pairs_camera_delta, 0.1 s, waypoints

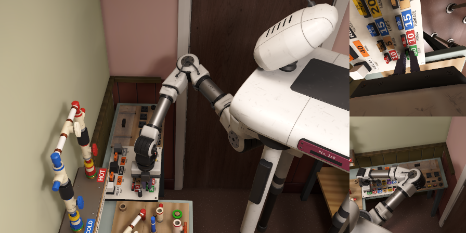R -111 276 1387, -2 75 66, 100 3 -1, 12. Base. Camera 1156, 1 -75 -66

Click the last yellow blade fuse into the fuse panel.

position x=+1 y=-15 z=-4 rotation rx=-0.2 ry=+0.2 rz=-0.1 | base forward=+0 left=+0 turn_left=+0.0
